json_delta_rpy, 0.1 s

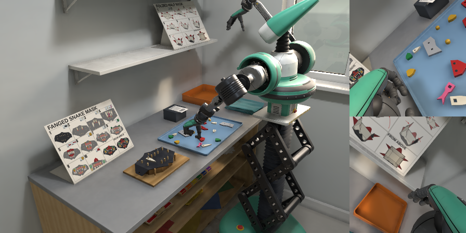R 509 -334 569, 0 0 -100, 99 10 0, 96, tips 15 -12 123, 21 106 124, 4 106 125, -13 107 122, -28 104 102. L 292 346 84, 0 0 -100, -100 0 0, 13, tips 17 -27 106, 17 -67 108, 6 -44 74, -10 -41 66, -21 -39 60. Base. Camera -637 1414 827, 65 -65 -40, -71 -70 -2

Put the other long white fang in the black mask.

{"left": {"position": {"x": -2.4, "y": -12.3, "z": -8.1}, "rotation": {"roll": 0.0, "pitch": -0.2, "yaw": -3.8}}}
